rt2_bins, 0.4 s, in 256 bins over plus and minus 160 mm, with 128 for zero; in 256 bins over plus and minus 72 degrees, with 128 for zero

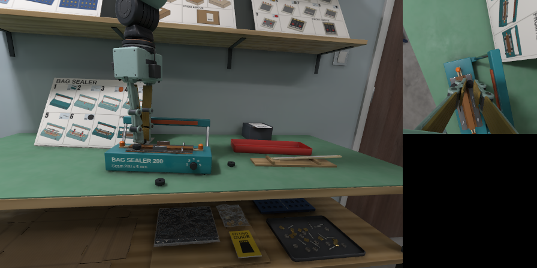R 643 -487 96, 0 0 -100, -47 -88 0, 22. Base. Camera 540 101 237, -14 -96 -23, -99 13 4

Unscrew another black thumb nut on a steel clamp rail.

0 128 128 128 128 128 190 231 128 128 128
